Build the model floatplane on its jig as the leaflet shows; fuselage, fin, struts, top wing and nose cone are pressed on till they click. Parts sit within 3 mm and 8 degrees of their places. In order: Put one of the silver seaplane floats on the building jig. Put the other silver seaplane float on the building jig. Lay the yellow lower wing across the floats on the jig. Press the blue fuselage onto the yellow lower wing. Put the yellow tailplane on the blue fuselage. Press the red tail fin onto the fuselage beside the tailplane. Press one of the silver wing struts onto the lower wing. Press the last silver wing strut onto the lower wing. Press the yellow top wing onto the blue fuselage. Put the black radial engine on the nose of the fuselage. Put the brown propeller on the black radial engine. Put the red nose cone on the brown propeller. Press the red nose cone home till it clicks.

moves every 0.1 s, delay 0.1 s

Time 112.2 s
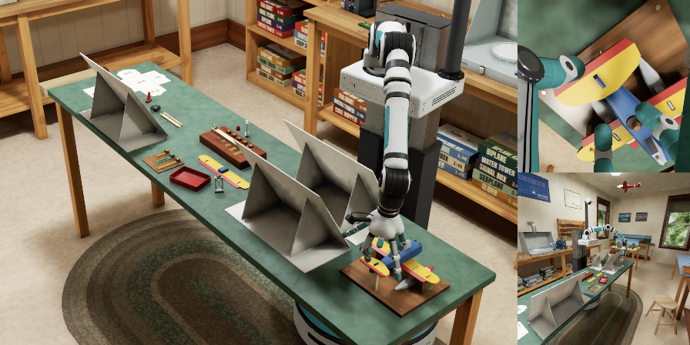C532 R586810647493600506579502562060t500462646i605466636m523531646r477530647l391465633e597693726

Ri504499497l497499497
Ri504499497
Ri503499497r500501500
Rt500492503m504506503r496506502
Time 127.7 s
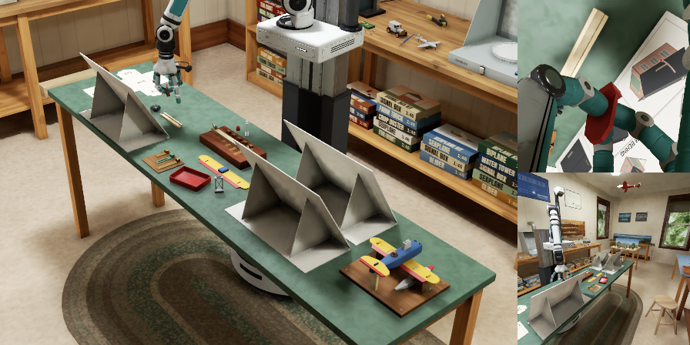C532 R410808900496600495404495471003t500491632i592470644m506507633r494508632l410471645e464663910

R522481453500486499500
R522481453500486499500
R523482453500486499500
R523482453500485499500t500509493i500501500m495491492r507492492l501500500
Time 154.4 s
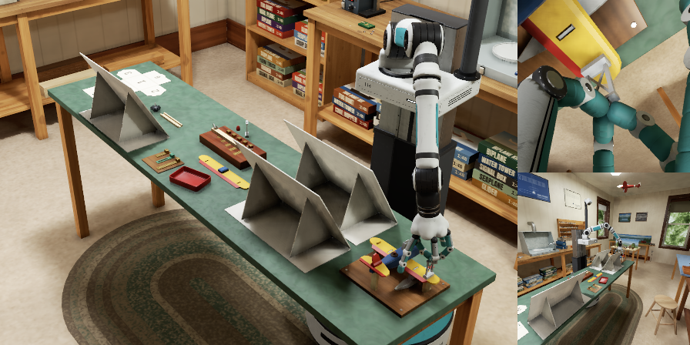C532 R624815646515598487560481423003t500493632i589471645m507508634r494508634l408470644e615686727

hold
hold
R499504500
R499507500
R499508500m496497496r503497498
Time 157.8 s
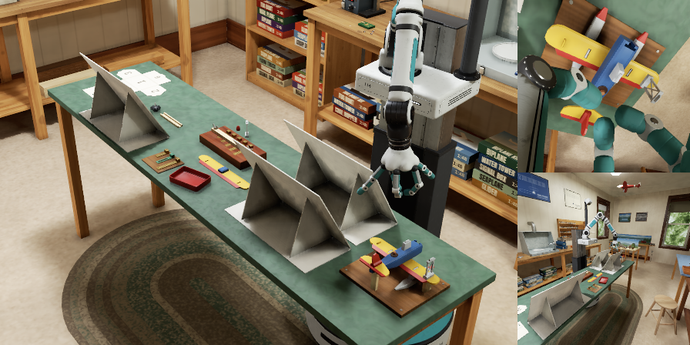C532 R603783685511599489520487403018t500483633i612463629m510514633r490514632l389464631e608648755

R471487545503513500500
R471488545503512500500l497499497
R471489545503512500500
R470490545503512500500
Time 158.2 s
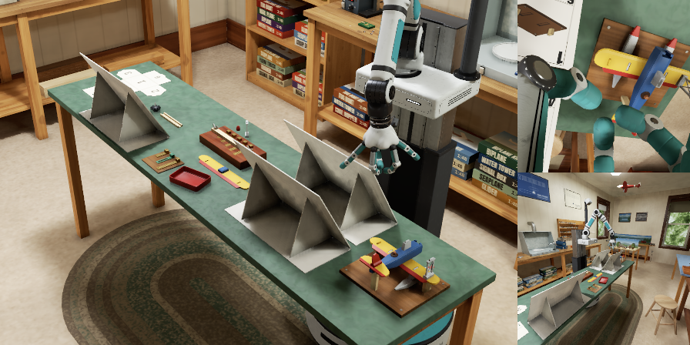C532 R591777705510599490501490401018t500483633i612463629m510514633r490514632l389464631e605640770

R469491545503512500500l498499498
R469492545503512500500
R469493545503512500500
R470495545503512500500
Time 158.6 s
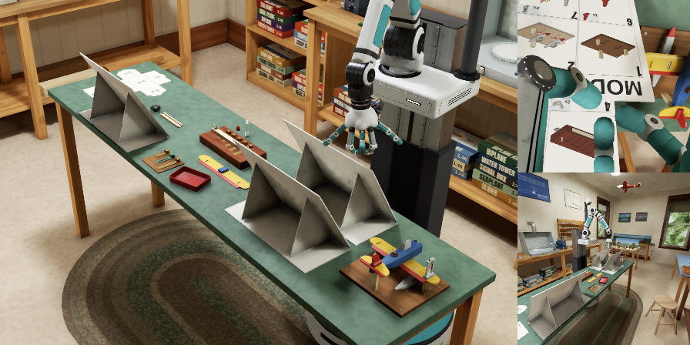C532 R579772725509599491483493402018t500483633i612463629m510514633r490514632l387463629e604634784

R470496545502512500500
R469498546502512500500
R469500546503512500500
R469502546503512500500l501500500
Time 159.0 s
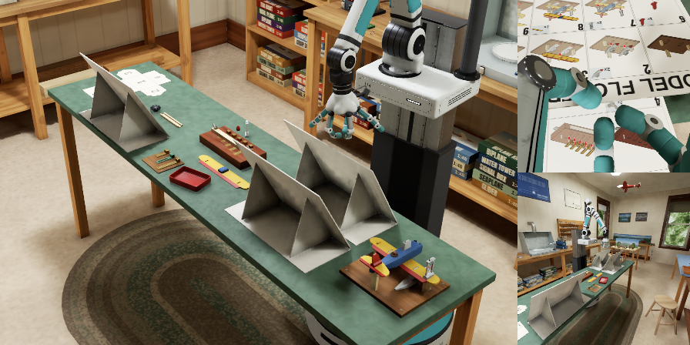C532 R566770746508599492465495406018t500483633i612463629m510514633r490514632l387463629e605631794

R470503546503512501500
R470505546503512501500l500500499
R470507546503512500500l498499498
R470509546502512500500l498499498
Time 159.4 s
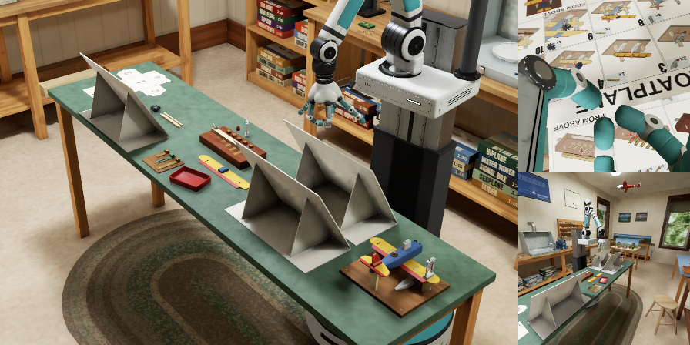C532 R554771766507600493449498414018t500483633i612463629m510514633r490514632l391464632e603631800

R470511546502512501500
R470512546503511501500l496499496
R470513546503511501500l496499496
R471515545503512501500
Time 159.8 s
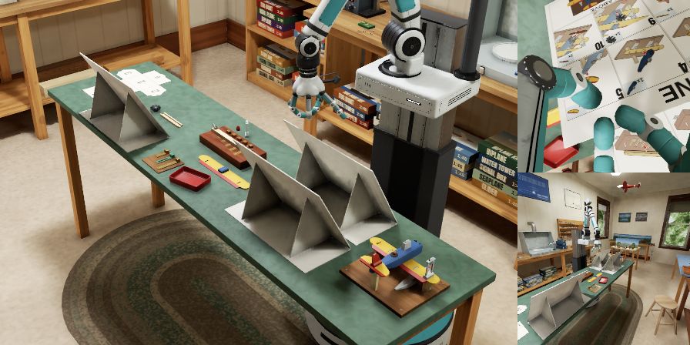C532 R542775786506600494435499424018t500483633i612463629m510514633r490514632l390464632e596632803

R472517545503512501500
R471518545502512501500l497499497
R471519546502511501500
R472519546502511500500
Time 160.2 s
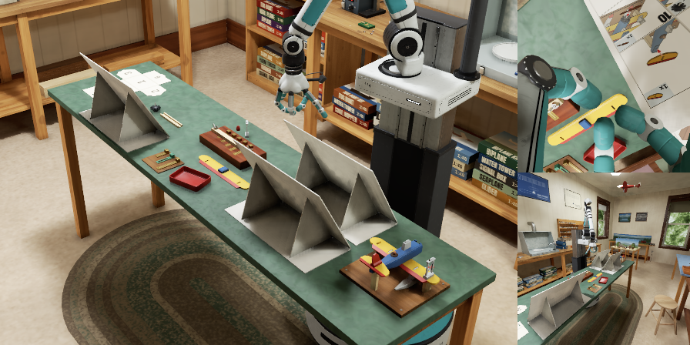C532 R531782806504600495422500438018t500483633i612463629m510514633r490514632l390464632e585636808

R472519545502511500500l496499496
R472519545502512501500
R473519545503512501500
R473520546503511501500
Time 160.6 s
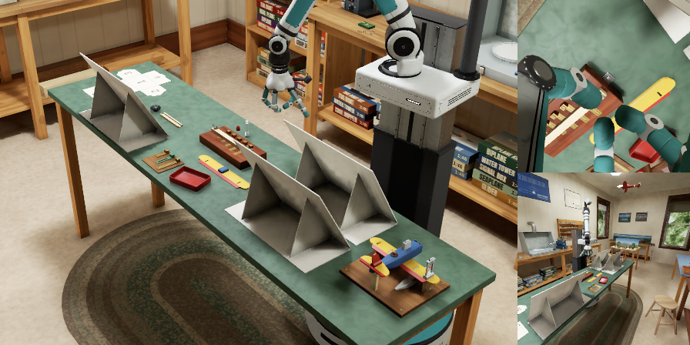C532 R519789826504600496412501452018t500483633i612463629m510514633r490514632l389464631e572642816

R473520546502511501500
R473520545502511501500
R474520545502511501500
R474521545502511501500
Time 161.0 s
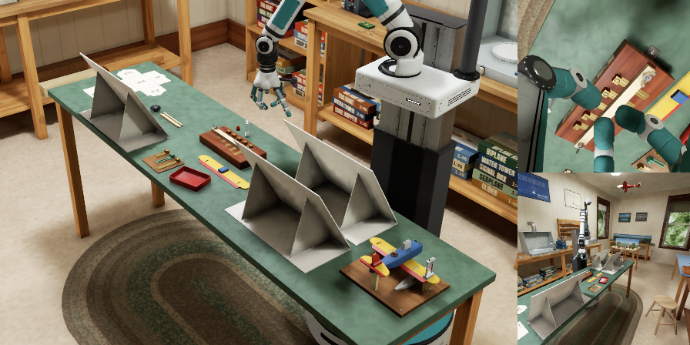C532 R508797846502600498406502467018t500483633i612463629m510514633r490514632l389464631e562651826

R475521545501511501500
R476522544501510501500
R477521543502510501500
R479520539502509501500
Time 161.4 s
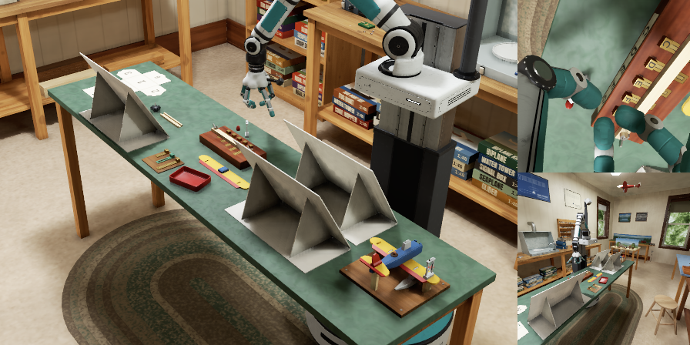C532 R498806866502600498401501483018t500483633i612463629m510514633r490514632l389464631e554664838

R482518533501508501500
R485515526501507501500
R488512519501505501500
R493513509
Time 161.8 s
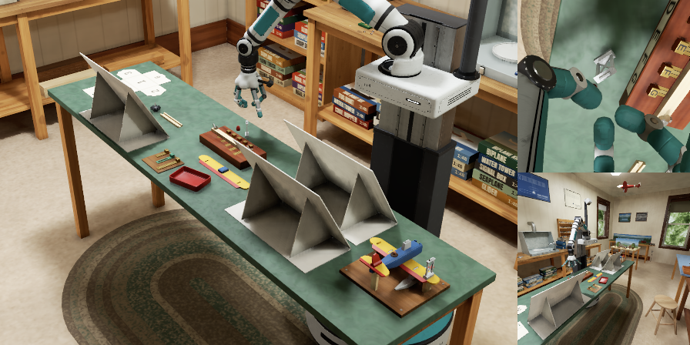C532 R491813880501600499400501494018t500483633i612463629m510514633r490514632l389464631e549675846

R496515501501501501500
R497510498
R499504498
hold
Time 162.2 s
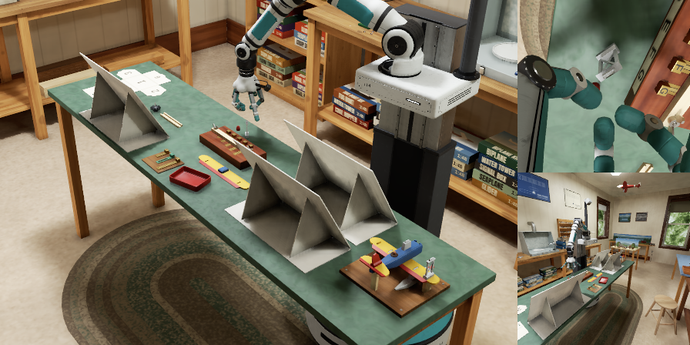C532 R489817881500600500400500496018t500483633i612463629m510514633r490514632l389464631e548680848

hold
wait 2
R500500498
R501500498
hold
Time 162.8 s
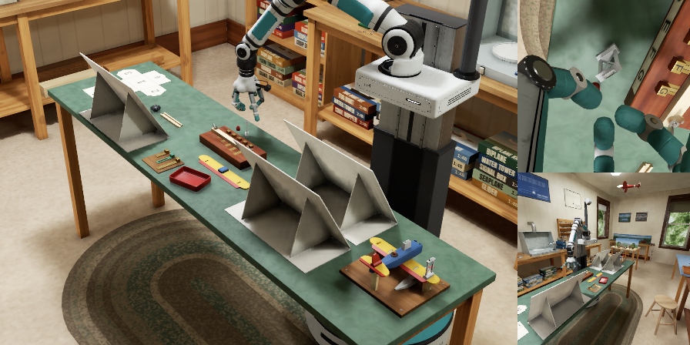C532 R489817881500600500400500496018t500483633i612463629m510514633r490514632l389464631e548680847

hold
hold
R499509497
R498517496500501499500
R498521495
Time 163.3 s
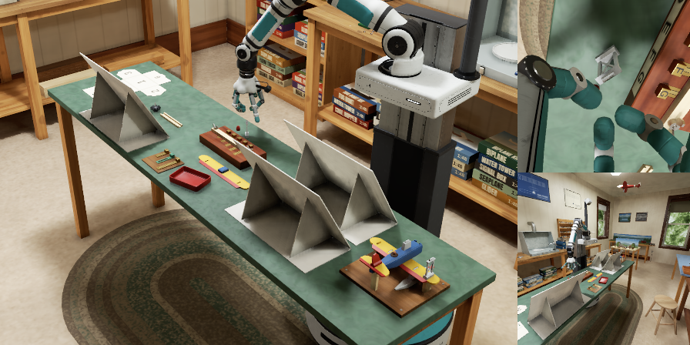C532 R489820881500600500400500496018t500483633i612463629m510514633r490514632l389464631e547681847

R497520496
R498520497
R499518498
R500513499
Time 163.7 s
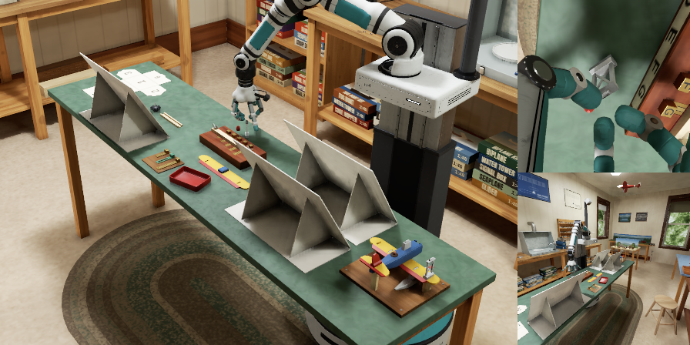C532 R488828880501600500400501497018t500483633i612463629m510514633r490514632l389464631e544688848

R500508499
R500504499
hold
hold
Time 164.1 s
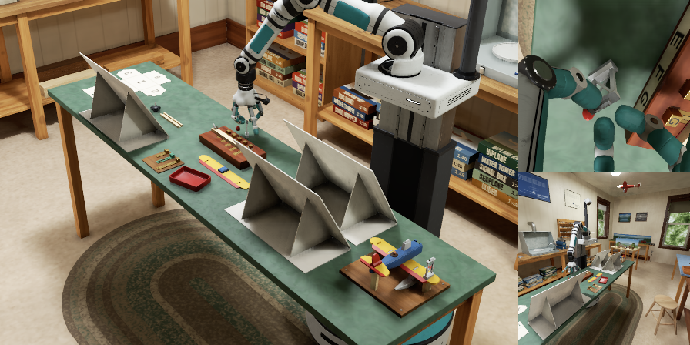C532 R488831880501600500400501497018t500483633i612463629m510514633r490514632l389464631e544690848

hold
Rt500503500m497497499r502497500l498499498
Rt500505500m497495499r503496500
Rt500505500m497496500r503496500
Rt500505500m497496500r503496500
Rt500505500m497496500r503496500
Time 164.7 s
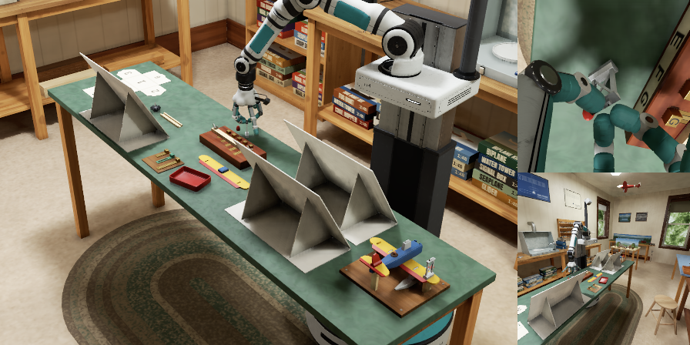C532 R489831880501600500400501497009t500488633i612463629m508510633r493511633l389464630e544690848

Rt500505500m497496500r503496500
Rt500505500m496495500r504495500
Rt500501500m498499499r501499499
Rt500502497i499501501m497498496r502498496l500500499
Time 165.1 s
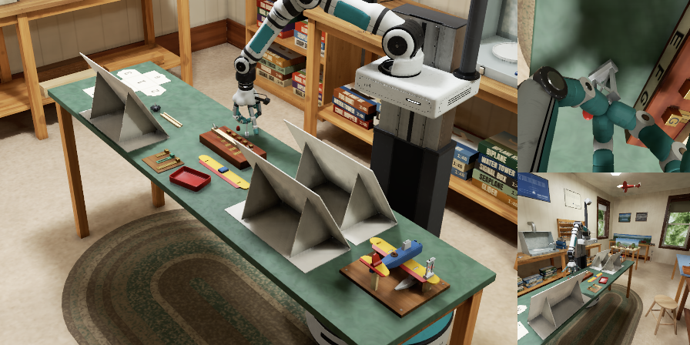C532 R488831880500600500400500497003t500492634i612463629m507507635r494508635l389463630e544690848

Rt500504495i495502504m496496495r503496495l503501503
Ri494502505m496496495l506502505
Ri494502505m496496496r504496496l507502505
Ri494502505l506502505
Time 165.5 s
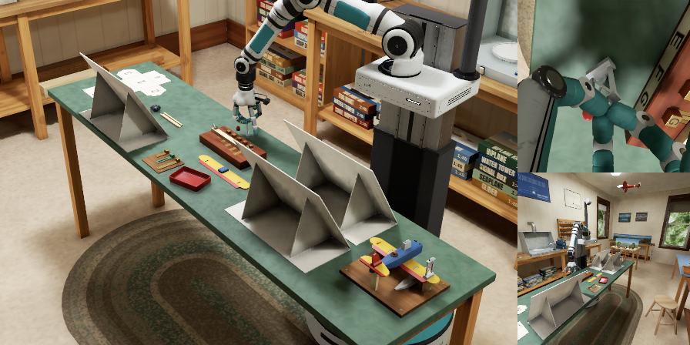C532 R489831880501600500400501497003t500492632i608465633m507508634r493508634l394465635e544690848

Ri494502505l506502504
Ri494502504l506502504
R499496499i494502504
R500488499i493502504l505502503
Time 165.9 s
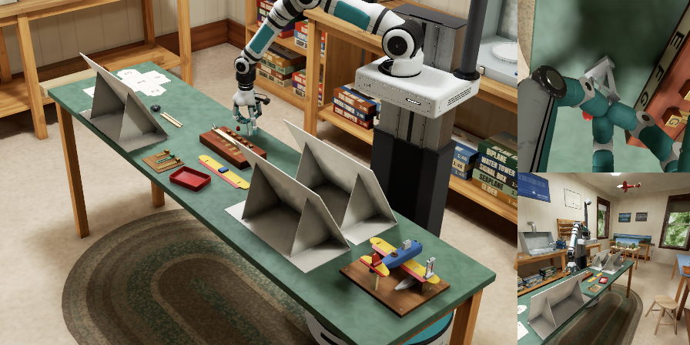C532 R489831880501600500400501497003t500492632i601468639m507508634r493508634l401468640e544690848

R501484497i493502504l505502503
R504484494i493502504l505502503
R508484488500501500500i494502503
R514482480
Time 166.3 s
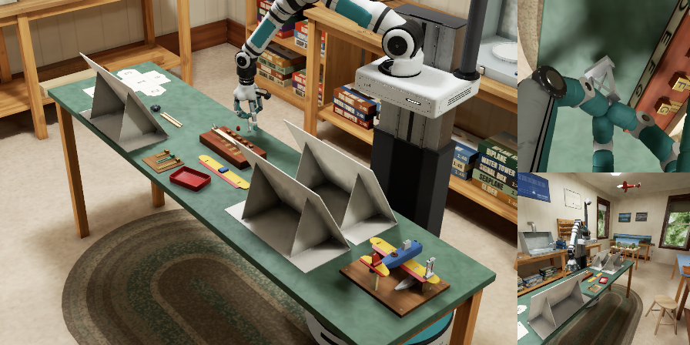C532 R490824878500600500400500497003t500492632i593470643m507508634r493508634l406470643e545685847

R519479472500502500500
R524475465
R526473461500502500500
R527473461501502500500
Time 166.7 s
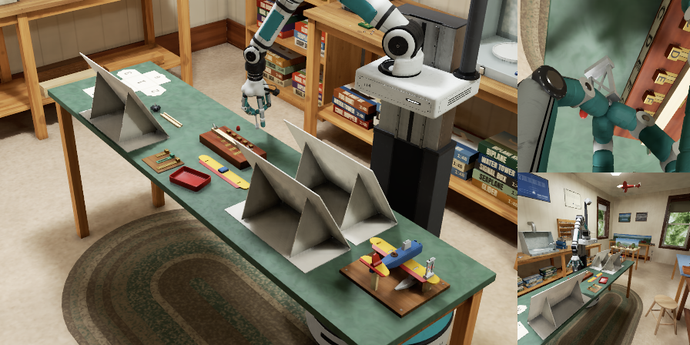C532 R499814866500600500400500499003t500492632i590471644m507508634r493508634l407470644e550671841

R527474461500502499500
R527474460500502499500
R526474459500502499500
R525474459500502500500
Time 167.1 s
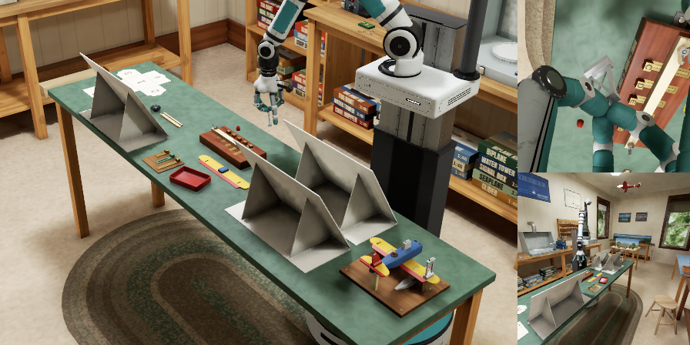C532 R511802849499600501400499503003t500492632i590471644m507508634r493508634l407470644e559655831

R524475458499502500500
R523475457499503499500
R521476456500503499500t500504497i499500501m497496497r504495495l501500500
R520476456500503500500
